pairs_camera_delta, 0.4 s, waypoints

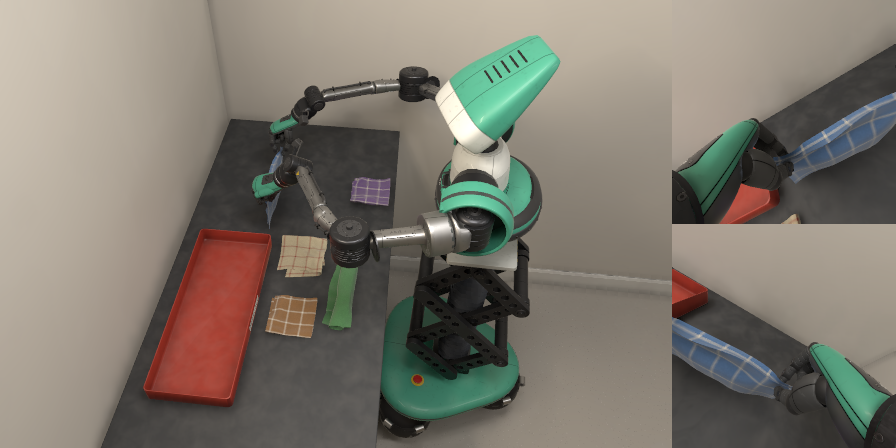R -181 -237 1925, -5 79 61, -99 -11 6, 0, tips 16 39 123, 17 55 124, 7 45 63, -10 43 56, -22 42 51. L -207 -77 1775, -1 54 84, 99 11 -6, 0, tips 16 -40 123, 17 -55 124, 6 -45 63, -10 -43 56, -22 -42 51. Base. Camera 2229, 0 -68 -74

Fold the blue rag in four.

R: position x=+3 y=-7 z=-7 rotation rx=-0.2 ry=+0.1 rz=-0.2 thumb thumb_x=+0 thumb_y=+9 thumb_z=-3 index index_x=+2 index_y=-10 index_z=-4 middle middle_x=+0 middle_y=-1 middle_z=+0 ring ring_x=+0 ring_y=+0 ring_z=+0 little little_x=+1 little_y=-1 little_z=+1 | L: position x=+3 y=-7 z=-7 rotation rx=-0.1 ry=+0.2 rz=-0.1 thumb thumb_x=+1 thumb_y=-11 thumb_z=-4 index index_x=+2 index_y=+10 index_z=-4 middle middle_x=+0 middle_y=+0 middle_z=+0 ring ring_x=+0 ring_y=+1 ring_z=+1 little little_x=+0 little_y=+0 little_z=+0 | base forward=+0 left=+0 turn_left=+0.0
